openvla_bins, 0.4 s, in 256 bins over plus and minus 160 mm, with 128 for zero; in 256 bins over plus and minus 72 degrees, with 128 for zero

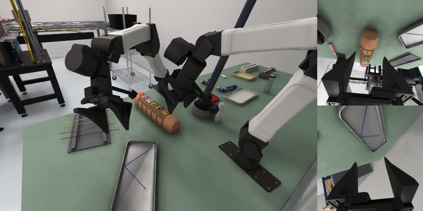R -127 69 470, 15 97 -16, 89 -21 -41, 75. L 74 11 581, -31 55 77, -80 28 -52, 75. Camera 446, 2 -84 -53

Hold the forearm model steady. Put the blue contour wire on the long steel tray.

128 128 129 128 128 128 255 132 129 126 127 129 127 255
